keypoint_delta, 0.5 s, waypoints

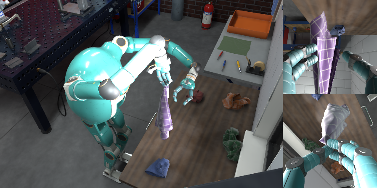R 91 835 921, 19 98 -9, -51 18 84, 0, tips 0 -4 142, 12 3 144, -12 4 145. L 192 1086 1038, -46 52 -72, 84 -1 -54, 44, tips 0 31 146, 12 -30 147, -12 -30 147. Base. Camera 2078, -3 70 71, 100 4 0

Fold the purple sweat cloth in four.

R498500499506499506497500498t500516491i500488493m500486493 L490500509512500495502500495t500500500i500500500m500500500 B500500500
